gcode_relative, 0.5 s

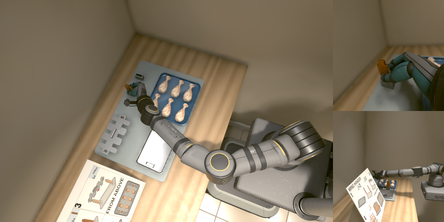R 711 -44 61, 82 -1 -58, -1 -100 1, 5, tips 13 30 105, 18 47 106, 4 48 106. Base. Camera 329 283 964, 20 -30 -93, -93 -37 -8

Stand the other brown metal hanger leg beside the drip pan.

G91 G1 X-1.1 Y1.7 Z30.6 A0.0 B0.0 C0.0 S0.1
M100 (thumb) 1.0 11.2 -4.9
M100 (index) -1.0 -6.2 -3.1
M100 (middle) 0.0 -0.4 -1.0
